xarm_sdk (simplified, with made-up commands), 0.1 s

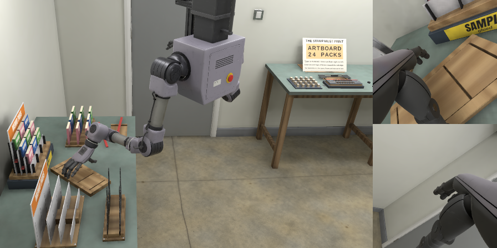R 537 -354 425, 55 -21 -80, 83 24 51, 96, tips 15 -12 123, 26 105 124, 5 106 125, -16 106 122, -40 102 103. L 378 456 42, 0 0 -100, -3 -100 0, 96, tips 15 38 107, 29 -132 104, 5 -134 106, -19 -133 102, -45 -125 81. Base. Camera -964 1237 1189, 57 -66 -50, -73 -68 6
right.set_servo_cartesian([537.1, -354.3, 425.5, 147.8, 18.0, 95.1])
right.set_gripper_position(850)
right.move_thumb(15.0, -12.1, 123.1)
right.move_index(25.9, 105.5, 124.4)
right.move_middle(5.0, 106.4, 125.3)
right.move_ring(-16.1, 106.2, 121.7)
right.move_little(-39.7, 102.0, 103.2)
left.set_servo_cartesian([377.8, 455.8, 42.2, -179.8, 0.2, -1.9])
left.set_gripper_position(850)
left.move_thumb(15.1, 37.8, 106.7)
left.move_index(29.1, -132.3, 104.0)
left.move_middle(5.0, -133.5, 105.5)
left.move_ring(-19.0, -133.2, 101.6)
left.move_little(-45.1, -125.5, 81.0)
base.move(0.0, 0.0, 0.0)

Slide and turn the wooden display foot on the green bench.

right.set_servo_cartesian([537.1, -354.3, 425.6, 147.8, 18.0, 95.1])
right.move_thumb(15.0, -12.0, 123.1)
right.move_index(25.9, 105.4, 124.4)
right.move_ring(-16.1, 106.2, 121.8)
left.set_servo_cartesian([379.2, 456.0, 36.2, -179.8, 0.2, -1.9])
left.move_thumb(15.8, 37.2, 107.1)
left.move_index(29.4, -132.3, 104.0)
left.move_ring(-18.6, -132.6, 101.4)
left.move_little(-45.4, -125.6, 81.1)
base.move(0.0, 0.2, 0.0)
